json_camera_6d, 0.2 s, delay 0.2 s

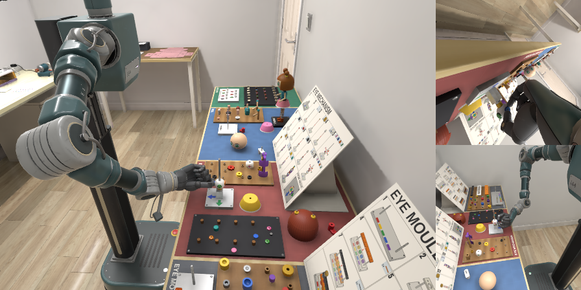R -5 120 865, 100 1 -8, 8 -13 99, 3, tips 17 33 107, 18 57 108, 7 45 63, -10 43 57, -22 42 51. Base. Camera 615, -4 -85 -52
{"arm": {"position": [-0.005, 0.120, 0.865], "rotation": [-0.002, 0.992, 0.126, 0.084, -0.125, 0.989], "gripper": 0.003, "thumb": [0.017, 0.033, 0.107], "index": [0.018, 0.057, 0.108], "middle": [0.007, 0.045, 0.063], "ring": [-0.010, 0.043, 0.057], "little": [-0.022, 0.042, 0.051]}, "base": [0.000, 0.000, 0.000]}

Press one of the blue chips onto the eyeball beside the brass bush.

{"arm": {"position": [-0.007, 0.121, 0.865], "rotation": [-0.001, 0.992, 0.125, 0.085, -0.124, 0.989], "gripper": 0.000, "thumb": [0.018, 0.040, 0.104], "index": [0.020, 0.051, 0.105], "middle": [0.007, 0.044, 0.063], "ring": [-0.010, 0.043, 0.057], "little": [-0.022, 0.042, 0.052]}, "base": [0.000, 0.000, 0.000]}
